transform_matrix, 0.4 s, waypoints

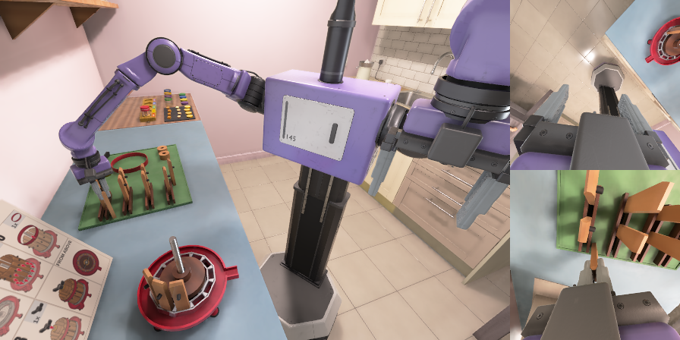R 522 -534 964, 0 0 -100, -99 15 0, 11. L 389 260 1267, 0 0 -100, 0 -100 0, 94. Base. Camera 710 216 1468, -68 -48 -56, -59 81 2
right matrix: -0.152 -0.988 -0.002 0.522 -0.988 0.152 0.004 -0.534 -0.004 0.003 -1.000 0.964; gripper: 0.011
left matrix: 1.000 0.002 0.001 0.389 0.002 -1.000 0.000 0.260 0.001 0.000 -1.000 1.267; gripper: 0.094
base: 0.000 0.000 0.000

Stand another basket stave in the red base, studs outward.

right matrix: -0.147 -0.989 0.001 0.523 -0.989 0.147 -0.001 -0.527 0.001 -0.001 -1.000 0.994; gripper: 0.000
left matrix: 1.000 0.002 0.001 0.390 0.002 -1.000 0.000 0.260 0.001 0.000 -1.000 1.267
base: -0.001 0.000 0.000
